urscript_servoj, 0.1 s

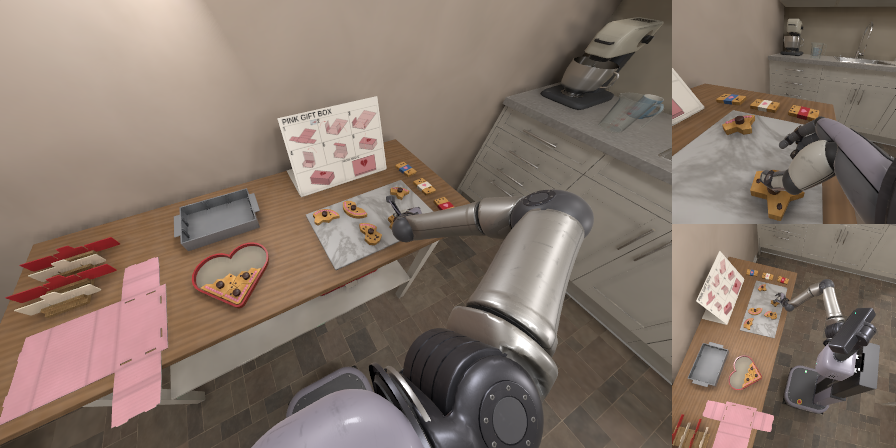R joints 119 69 16 103 19 59 8, 492 -461 66, 70 -6 -71, -8 -100 0, 23, tips 12 15 104, 13 64 105, 5 37 62, -8 34 55. Torso joints 846. Base. Camera 118 -34 662, 56 -26 -79, -42 -91 0
servoj([2.0821, 1.1962, 0.2728, 1.8020, 0.3271, 1.0215, 0.1387])
rq_move(182)
set_thumb([0.012, 0.015, 0.104])
set_index([0.013, 0.064, 0.105])
set_middle([0.005, 0.037, 0.062])
set_ring([-0.008, 0.034, 0.055])
set_torso([0.846])
set_base([0.000, 0.000, 0.0000])

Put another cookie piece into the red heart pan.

servoj([1.9789, 1.1501, 0.3067, 1.8083, 0.2969, 1.0551, 0.2339])
rq_move(201)
set_thumb([0.012, 0.019, 0.105])
set_index([0.013, 0.060, 0.105])
